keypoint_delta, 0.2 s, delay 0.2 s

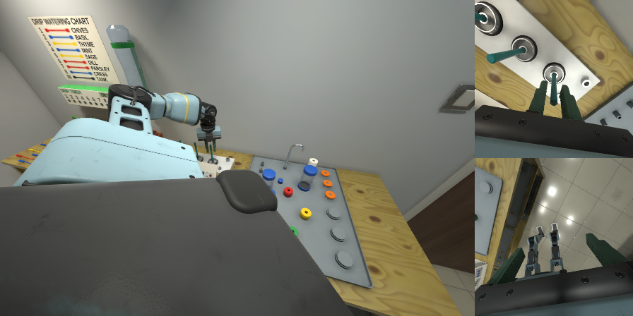R 292 260 -139, 0 100 0, 41 0 -91, 110. L -137 488 665, 0 100 0, 98 0 22, 24. Base. Head 66 39. Camera 608, 0 63 77, 100 0 0

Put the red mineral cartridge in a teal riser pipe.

L500450500
